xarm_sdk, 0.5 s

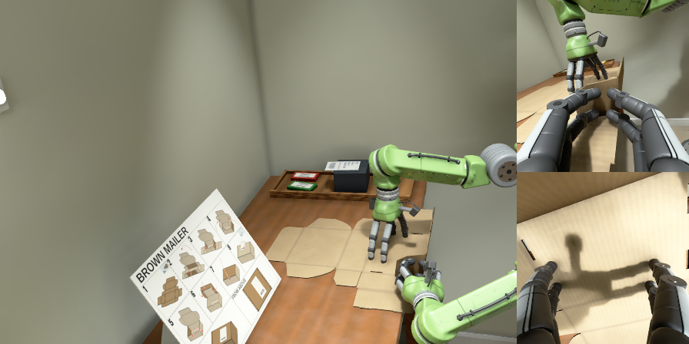R 585 -22 790, 1 0 -100, 28 96 0, 126, tips 18 -74 146, 18 74 147, -18 74 147, -18 -74 147. L 499 139 816, 24 -97 -7, -94 -22 -25, 8, tips 19 13 147, 18 -11 146, -18 -13 147, -18 13 147. Base. Camera 374 1415 1638, 34 -86 -38, -94 -32 -12
right.set_servo_cartesian([584.8, -22.4, 789.5, 180.0, 0.6, 163.6])
right.set_gripper_position(850)
right.move_thumb(18.3, -74.5, 146.5)
right.move_index(18.4, 74.5, 146.6)
right.move_middle(-18.4, 73.8, 146.6)
right.move_ring(-18.4, -74.0, 146.7)
left.set_servo_cartesian([498.5, 139.4, 816.4, -106.1, -74.8, -150.3])
left.set_gripper_position(51)
left.move_thumb(18.6, 12.9, 146.8)
left.move_index(18.4, -10.6, 145.5)
left.move_middle(-18.4, -13.1, 146.8)
left.move_ring(-18.4, 13.4, 146.6)
base.move(0.0, 0.0, 0.0)

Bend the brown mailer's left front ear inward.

right.set_servo_cartesian([581.1, -23.1, 771.8, 179.9, 0.1, 164.4])
right.set_gripper_position(796)
right.move_thumb(17.3, -62.4, 150.5)
right.move_index(18.4, 62.4, 149.6)
right.move_middle(-18.4, 68.9, 148.8)
right.move_ring(-18.4, -67.3, 148.8)
left.set_servo_cartesian([522.0, 102.1, 815.7, -123.7, -78.1, -137.2])
left.set_gripper_position(71)
left.move_thumb(18.5, 12.9, 146.8)
left.move_index(18.4, -12.9, 146.5)
left.move_middle(-18.4, -12.8, 147.0)
left.move_ring(-18.4, 13.4, 146.8)
base.move(0.0, 0.2, 0.0)
